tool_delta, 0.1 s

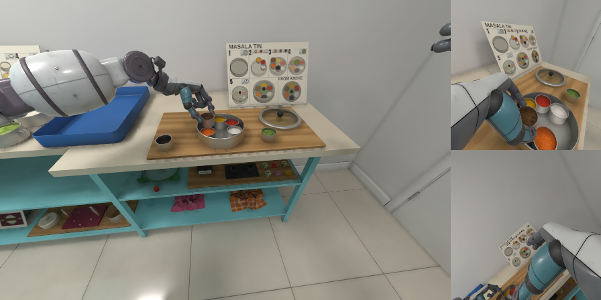R 329 31 257, -79 32 52, 54 -5 84, 119, tips 21 -14 152, 30 130 154, 6 130 155. L -74 296 547, 51 81 -30, -51 0 -86, 32, tips 22 -22 153, 22 -92 155, 9 -56 79. Camera 1244, 0 65 76, 100 0 0

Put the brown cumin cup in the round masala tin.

R500500500 L492500510500500500485t501491499i501509499m500500500
